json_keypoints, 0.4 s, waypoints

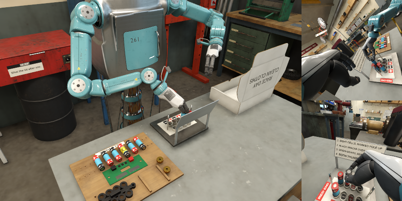R 451 -12 972, 8 56 -82, 99 -15 0, 7, tips 16 31 124, 17 61 126, 6 45 63. L 415 165 1084, 24 -31 -92, -56 73 -39, 30, tips 15 -24 124, 24 -69 125, 6 -69 125. Base. Camera 994 -622 1557, -66 51 -55, 61 79 0
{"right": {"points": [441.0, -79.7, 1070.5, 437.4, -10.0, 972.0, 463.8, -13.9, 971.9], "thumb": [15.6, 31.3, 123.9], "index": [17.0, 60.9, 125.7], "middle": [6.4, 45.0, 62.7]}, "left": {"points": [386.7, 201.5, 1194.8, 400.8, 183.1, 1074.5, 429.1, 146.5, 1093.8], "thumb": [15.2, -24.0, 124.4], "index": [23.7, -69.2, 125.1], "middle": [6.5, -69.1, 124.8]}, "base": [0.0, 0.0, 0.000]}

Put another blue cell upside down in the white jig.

{"right": {"points": [441.2, -78.1, 1066.2, 441.2, -9.2, 967.5, 461.0, -12.1, 967.5], "thumb": [18.0, 50.4, 117.1], "index": [19.2, 41.1, 117.9]}, "left": {"points": [386.8, 201.3, 1194.8, 400.9, 182.8, 1074.4, 429.1, 146.3, 1093.7], "thumb": [15.4, -24.4, 123.9], "index": [23.6, -69.3, 125.0], "middle": [6.5, -69.3, 124.9]}, "base": [-0.1, -0.2, 0.000]}
